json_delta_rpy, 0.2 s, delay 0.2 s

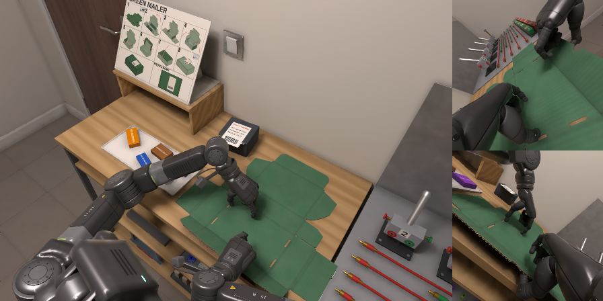R 461 -29 850, 34 5 -94, 93 14 34, 27, tips 17 17 107, 16 75 108, 6 43 74, -10 41 66, -22 39 60. L 598 59 837, 1 0 -100, -8 100 0, 43, tips 15 -8 124, 14 -87 125, 7 -44 72, -10 -41 64, -21 -40 58. Base. Camera 142 -248 1686, 53 44 -73, 63 -77 0

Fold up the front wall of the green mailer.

{"right": {"position": {"x": 20.8, "y": 1.1, "z": 6.6}, "rotation": {"roll": -1.0, "pitch": 3.5, "yaw": 1.8}, "grip": 0.25}, "left": {"grip": 0.50, "index": {"index_x": 0.5, "index_y": -1.2, "index_z": -0.3}}}
